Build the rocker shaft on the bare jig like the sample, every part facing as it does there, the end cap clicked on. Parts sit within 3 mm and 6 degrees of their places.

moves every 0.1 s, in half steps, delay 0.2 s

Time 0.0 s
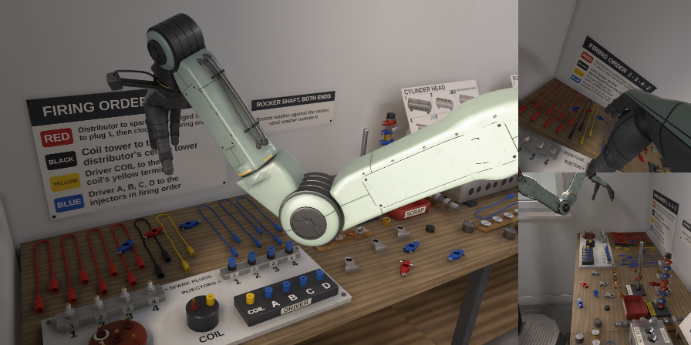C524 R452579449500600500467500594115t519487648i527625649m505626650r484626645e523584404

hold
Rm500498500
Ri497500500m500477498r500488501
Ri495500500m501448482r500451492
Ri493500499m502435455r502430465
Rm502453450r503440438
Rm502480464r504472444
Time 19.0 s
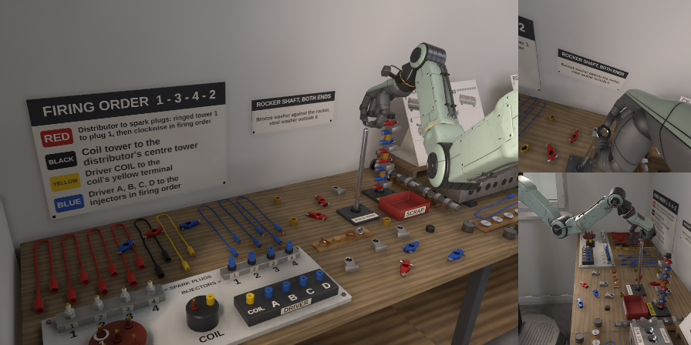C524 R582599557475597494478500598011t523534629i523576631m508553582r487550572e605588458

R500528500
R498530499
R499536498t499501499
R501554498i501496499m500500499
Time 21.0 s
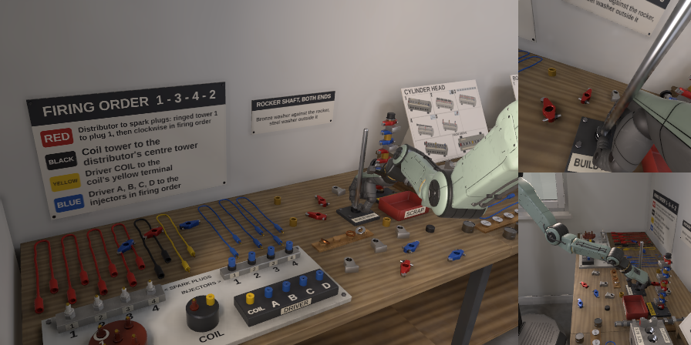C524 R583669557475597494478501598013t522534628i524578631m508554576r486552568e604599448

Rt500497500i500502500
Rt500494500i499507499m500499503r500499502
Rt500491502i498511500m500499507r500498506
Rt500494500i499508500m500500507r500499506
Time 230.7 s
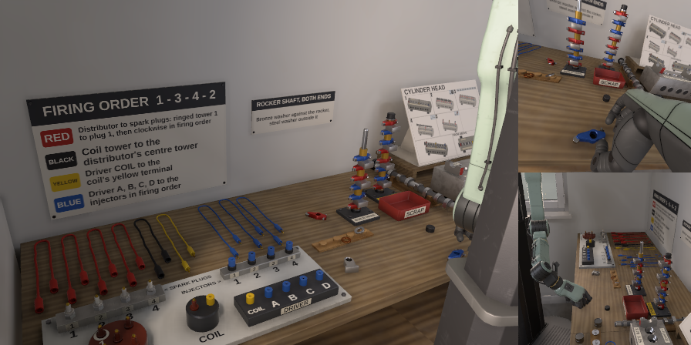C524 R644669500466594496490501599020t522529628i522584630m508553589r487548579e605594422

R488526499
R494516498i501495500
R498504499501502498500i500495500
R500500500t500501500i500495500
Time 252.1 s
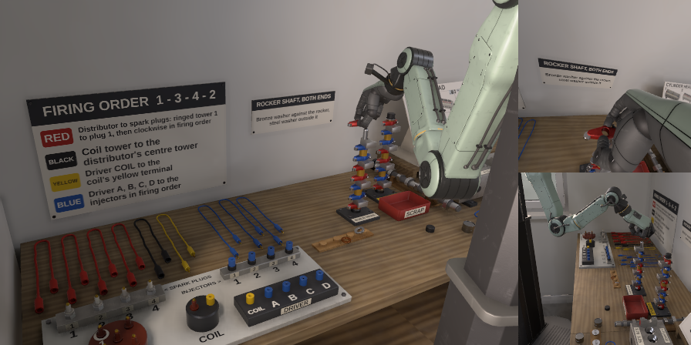C524 R579597557465594500500499600008t523536629i524573631m508554576r487551567e600588452

hold
hold
hold
hold
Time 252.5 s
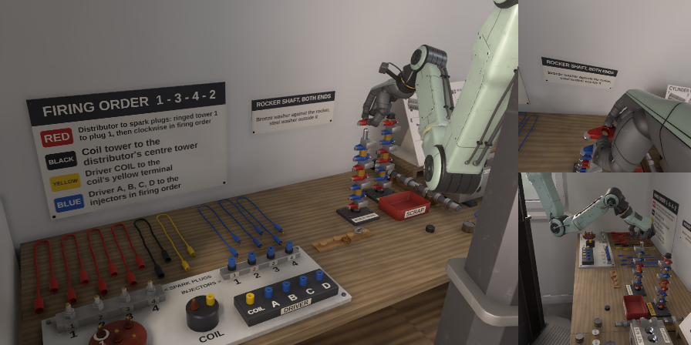C524 R582597557465594499496499600008t523536629i524573631m508554576r487551567e601587454

R502512501499496502500
R500522500499494502500
R500524500
R500522500
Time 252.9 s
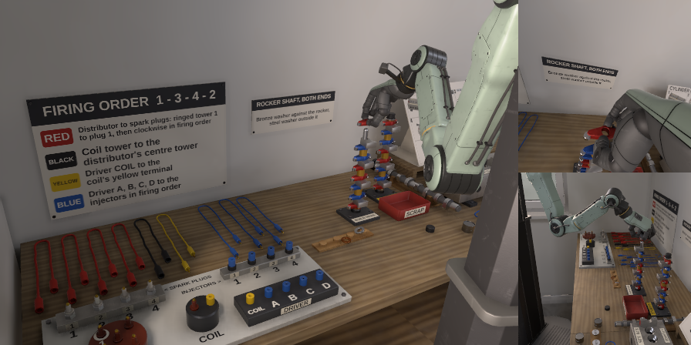C524 R582598557465594498494500600008t523536629i524573631m508554576r487551567e601588453

R501524498
R501528498t500505498i501493497
R501528498t500501500i501497499
R501524496t500499500i500500499
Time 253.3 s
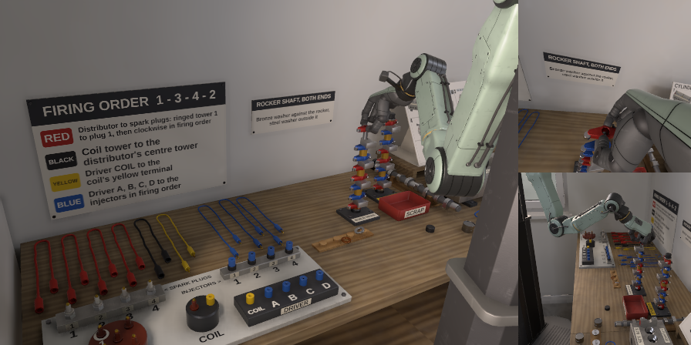C524 R582604558465593498493500600008t523536628i524573631m508554576r487551567e601588451

R501516498i500501500
R501506498t500499500
Rt500498500i500501500
Rt500496500i500502500
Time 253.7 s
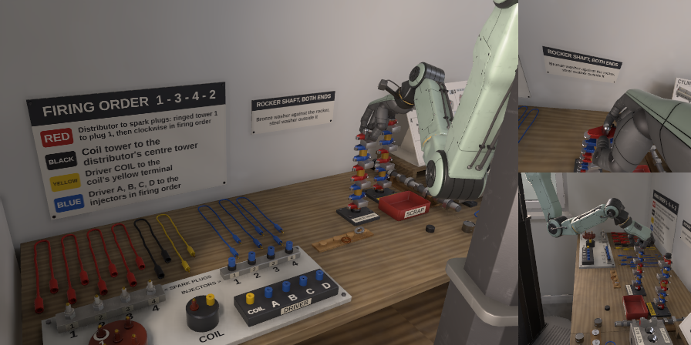C524 R582608557465593498493500600010t523535629i524575631m508554576r487551567e601589450

Rt500493501i499508499m500499504r500499504
Rt500493500i499511498m500499508r500497507
Rt500496500i499508499m500498509r500498509
Rt500500499i500502500m499500507r500499507
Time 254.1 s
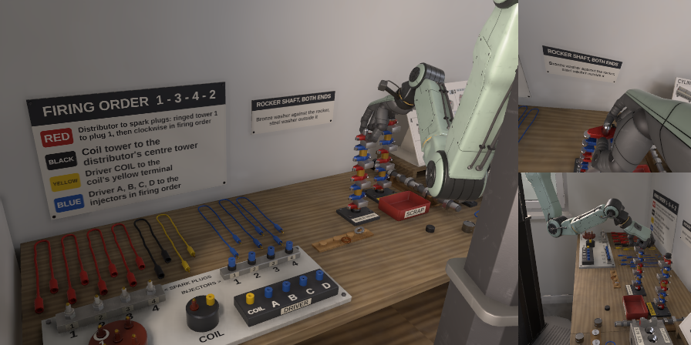C524 R582608557465593498493500600018t523530629i523581631m508553578r487550569e601589449

R500496500t500499500i500501500m499500506r500500505
R506478502r500500503
R516460501i500501500
R537464501r500500501
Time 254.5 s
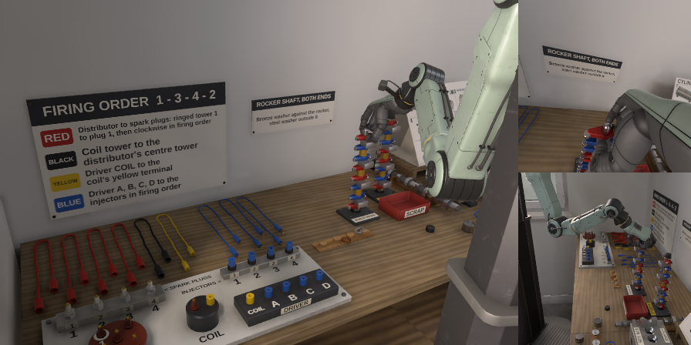C524 R582607557465593498493500600023t522527629i523586630m508552588r487549578e601589450

R556480495
R562496474498496499500
R561512449
R553524426501494498500
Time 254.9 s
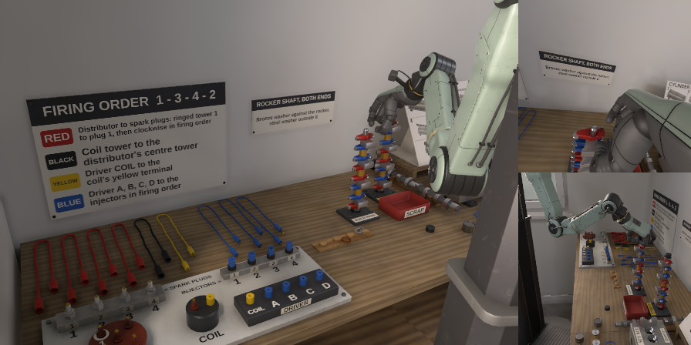C524 R591601556465594498493500600024t522526629i523587630m507552589r487549579e605588452

R542534412501492496500
R528546410499490496500
R516558415497488495500
R494572429500486494500
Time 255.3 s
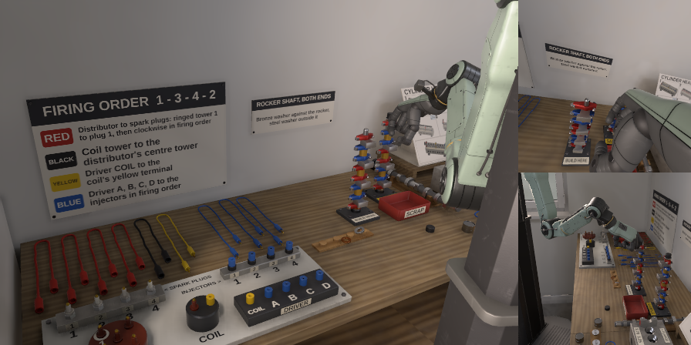C524 R602607540467594497488499599024t522526629i523587630m507552589r487549579e605592436

R473582444500484492500
R454586457500484492500
R443586469500484494500
R437586480502484494500
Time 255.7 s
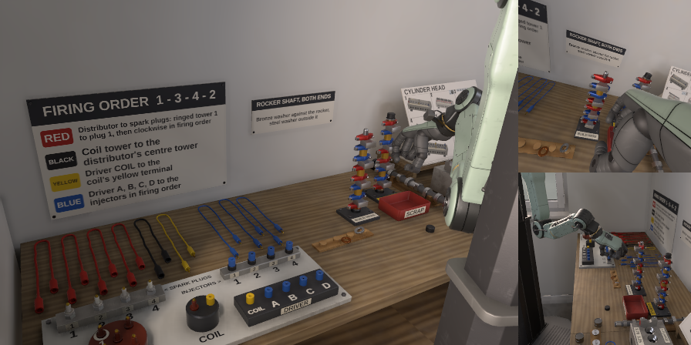C524 R600623525472596494477500597024t522526629i523587630m507552589r487549579e599594421

R435584487502484494500
R432582489502484494500
R432582489504486495500
R435578487504486495500
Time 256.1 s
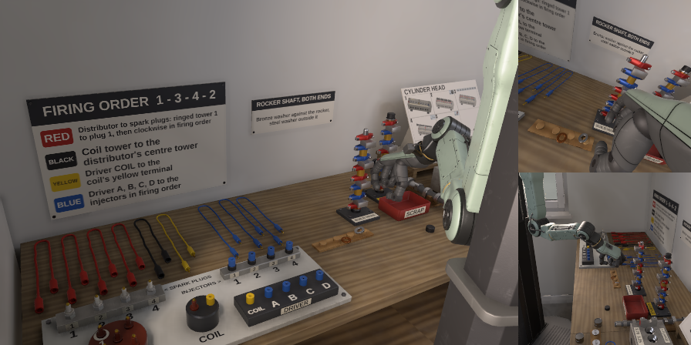C524 R586642520478597491465501594024t522526629i523587630m507552589r487549579e598595414

R441570489503486497500
R456552493502490499500
R472532496502496499500
R486514498502498501500
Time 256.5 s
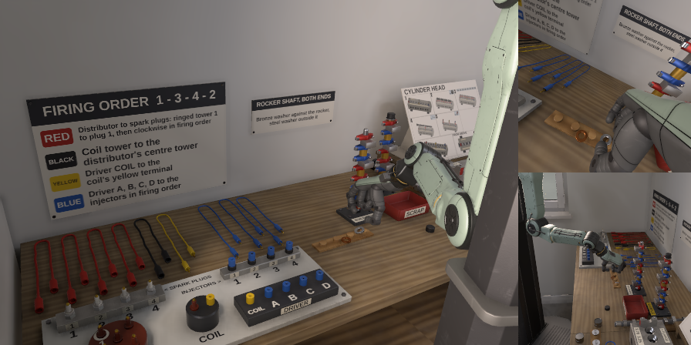C524 R573659517483598490455501589024t523526629i523587630m507552589r487549579e598594413

R496504499
hold
hold
hold
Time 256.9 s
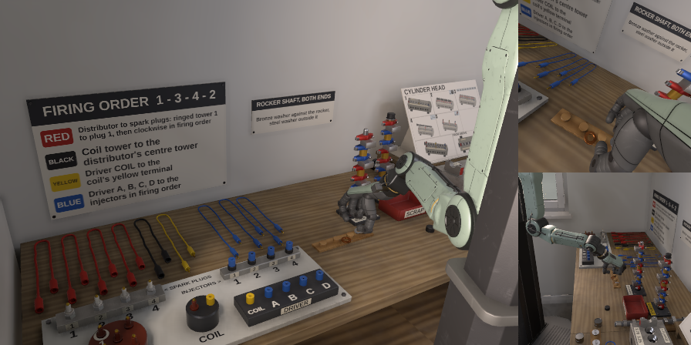C524 R570662517483598491453500588024t523526629i523587630m507552589r487549579e598594413

R493516496
R486532492
R482540491501500498500
R485538494t500502500i500498500
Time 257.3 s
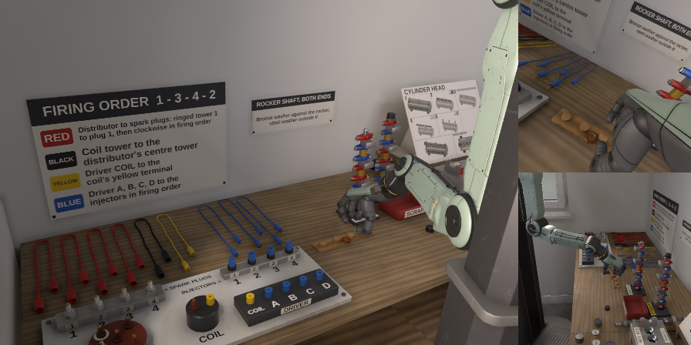C524 R569665516483598491453500588024t523526629i523587630m507552589r487549579e598594413

R491532495t500505500i500495500
R494524498
R498514499t500504500i501495500
Ri501495500
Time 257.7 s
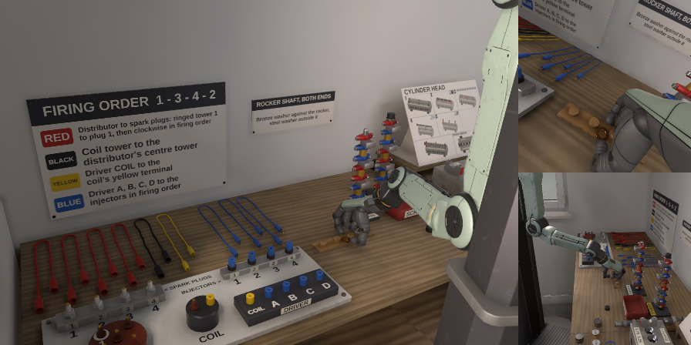C524 R566672515483598491453500588019t523530629i523583630m507552589r487549579e598594413

R501500498i501495500
Rt499502500i500495500
Rt499503500i500495500
Rt500504500i500495500
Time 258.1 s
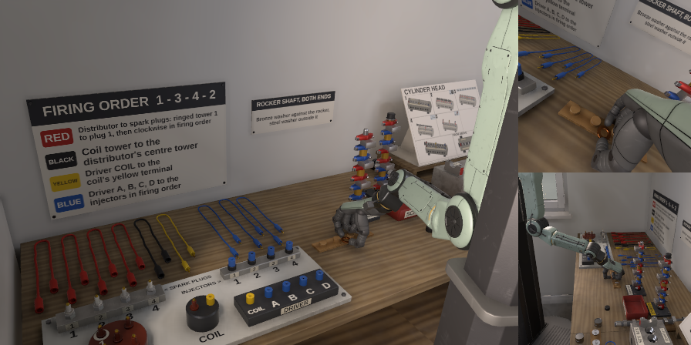C524 R566673515483598491453500589013t522532629i524577630m507552589r487549579e598594413

Rt500502500i500498500
Rt500501499i500498499
R500496500t501503498i501497498m501500497r500500497
R499474502m501500496
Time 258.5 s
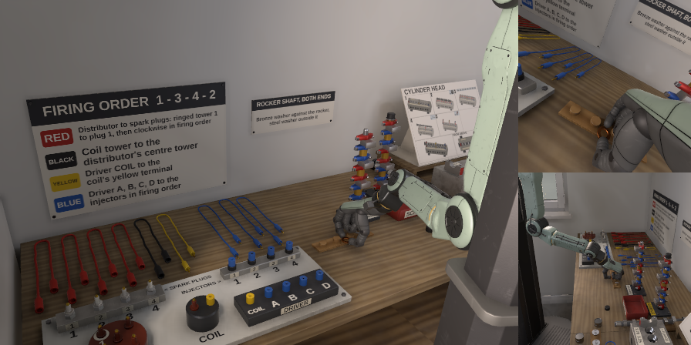C524 R566673515483598491453500589011t522534629i524575631m507552589r487549579e598594413

R499446502t501504498i501495498r500500496
R500424506499500502500t500504498m500500496r500500497
R500408508499502502500t500505498i501494498m500500496r500500497
R500400513499502502500m500500496r500500497
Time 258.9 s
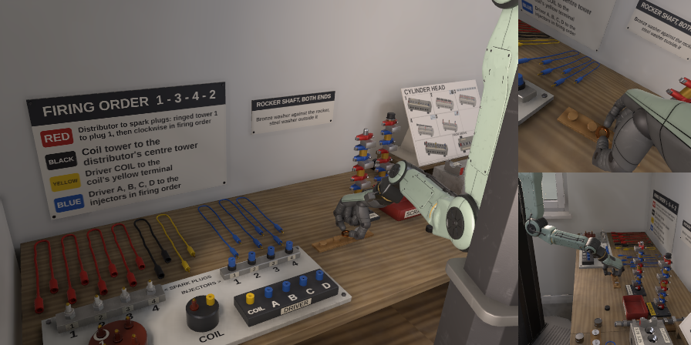C524 R566662516483598491454500589010t523535629i524575631m508552585r487549575e598594411

R500396515m500500496r500501497
R500396515498502501500
R499394516497502503500m500500497r500501497
R501394517
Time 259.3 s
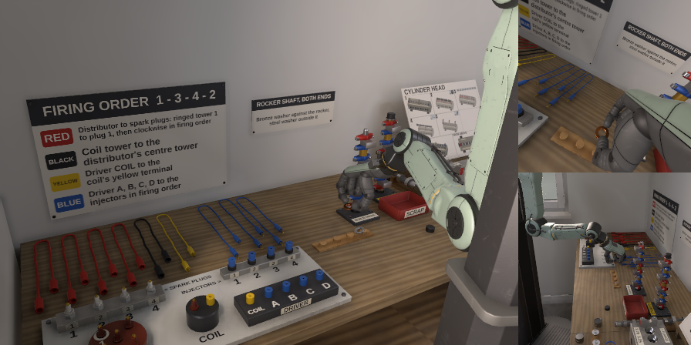C524 R566640518482598491455500589009t523535629i524575631m508552579r487550572e598594413

R505396520497500503500m500501498r500501497
R508400529497502503500
R512404543496500505500
R521414558496500505500m500501499r500501499
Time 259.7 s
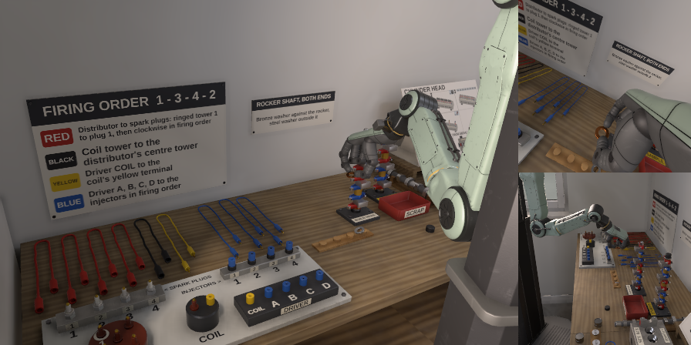C524 R567617523480597491456500590010t523535629i524575631m508553577r487551568e598594423

R531428572496500507500
R536446583496498507500
R542462591496498507500
R543478590496498507500
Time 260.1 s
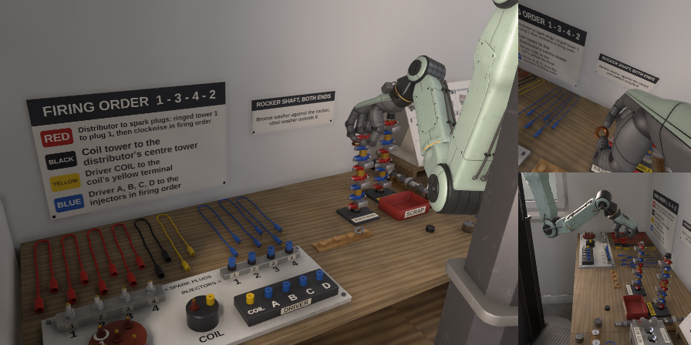C524 R573601538475596488456500590010t523535629i524575631m508554576r487552567e600590446

R540490583498498508500
R530496561498498506500
R518500539
R508502517
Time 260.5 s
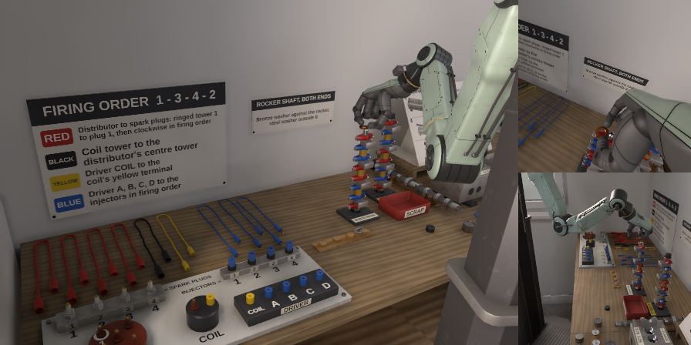C524 R581597555470594484454501589010t523535629i524575631m508554576r487552567e605583463

hold
hold
R500500500
hold
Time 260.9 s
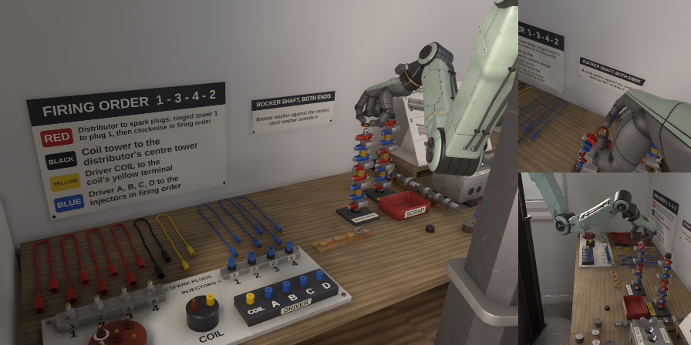C524 R582598557470594484454500589010t523535629i524575631m508554576r487552567e605582465

hold
hold
hold
R500504500503500497500
R501508502505500491500
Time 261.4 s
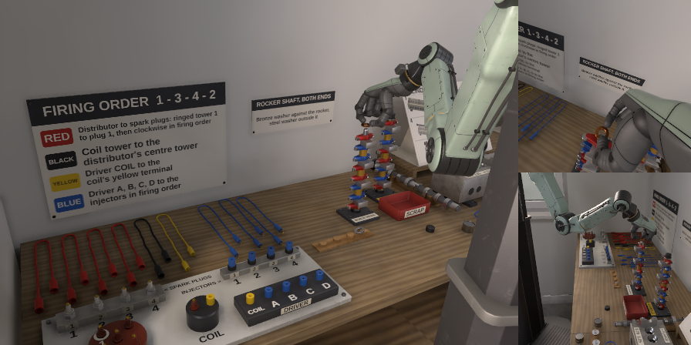C524 R582598558470594484454500589010t523535629i524575631m508554576r487552567e605582465

R501512502505500491500
R501514502504500493500
R501518502
R500520500t500503499i501495498
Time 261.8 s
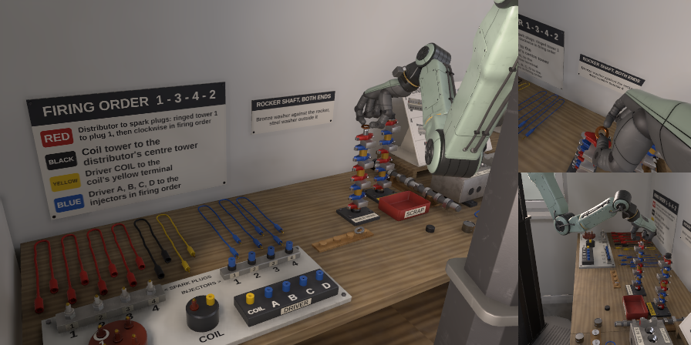C524 R583600558475596487454500589010t523535629i524575631m508554576r487552567e604583463

R500520500t500501499i500498499
R500520500t500499500i500501500
R498512499
Rt500498500i500502500
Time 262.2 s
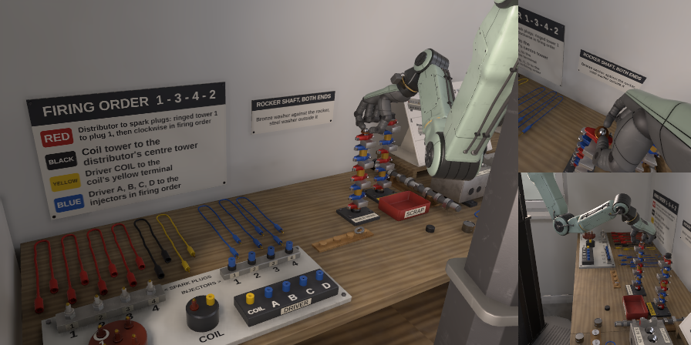C524 R583604558476596488454500589010t523535629i524575631m508554576r487552567e604584462

Ri500502500
Rt500497500i499505500m500499503r500499502
Rt500494501i499507500m500499507r500499506
Rt500492500i499509500m500498509r500499506
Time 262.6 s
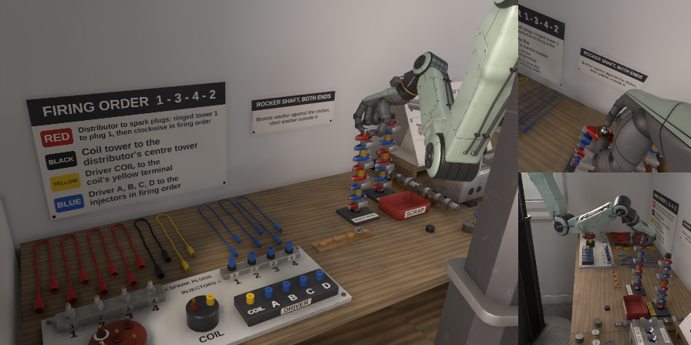C524 R583605558476596488454500589013t523533629i524577631m508554576r487552567e604584462

Rt500495500m500499508r500499507
Ri499503499m500500506r500499506
R502496501r500498505
R506480502m500501502r500499503
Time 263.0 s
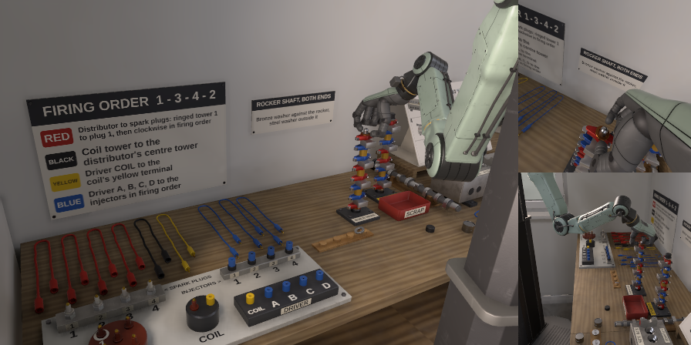C524 R583605558476596488454500589024t523526629i523586631m508552586r487550575e604584462

R511464505
R527466514r500500501
R543474523
R545484524
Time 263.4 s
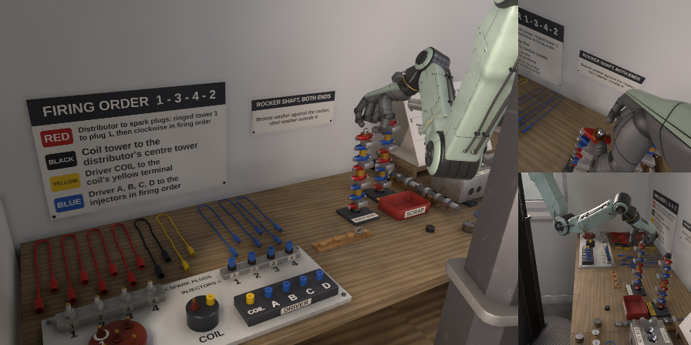C524 R585600559476596488454500589025t522526629i522586630m508553589r487549579e606582465

R536490519
R521496508
R506496502
hold
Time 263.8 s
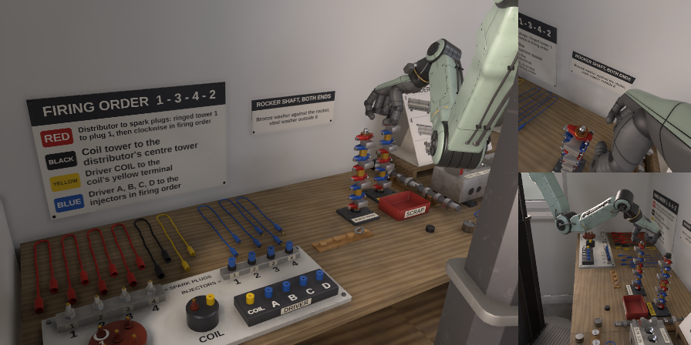C524 R593597564476596488454500589025t522526629i522586630m508553589r487548580e609579470

hold
Ri500501501
Rt500498504i499505507
Rt500488514i497516516
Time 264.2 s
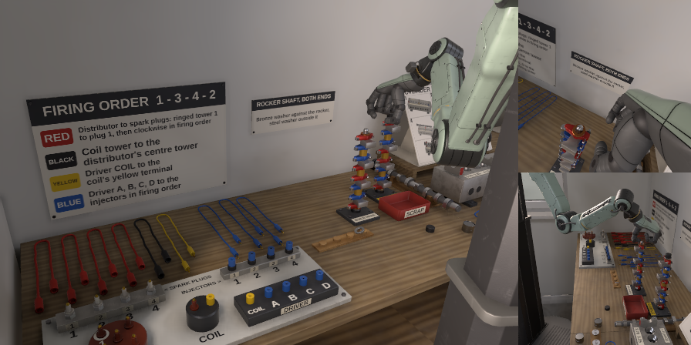C524 R593597564476596488454500589025t522526629i522586630m508553589r487548580e609579470

Rt500475519i497529517
Rt500468514i499531510
Rt499475505
Rt497487499i501508499
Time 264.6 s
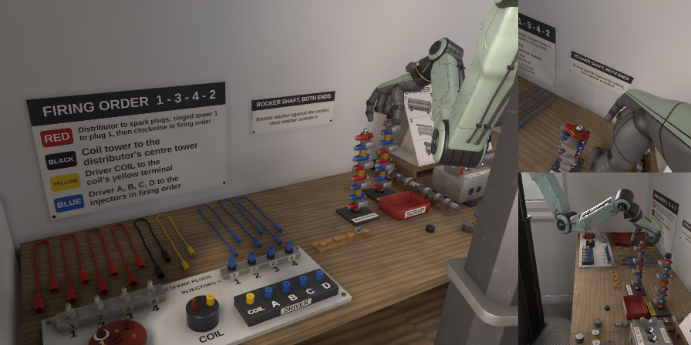C524 R593597564476596488454500589055t523508647i519611649m508553589r487548580e609579470

Rt497494498
Rt498497499
hold
Ri500503499
